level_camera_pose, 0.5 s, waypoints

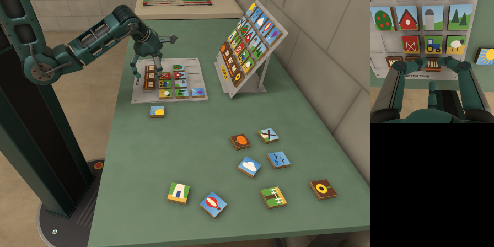R -109 487 783, 13 99 6, -42 11 -90, 52, tips 0 -20 153, 17 10 153, -54 31 153. Base. Camera 1378, 1 69 72, 100 -1 0
R473622446513599506458511410052t500500500i500500500m500500500 B500500500

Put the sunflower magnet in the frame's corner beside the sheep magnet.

Rm499500500 B500500528
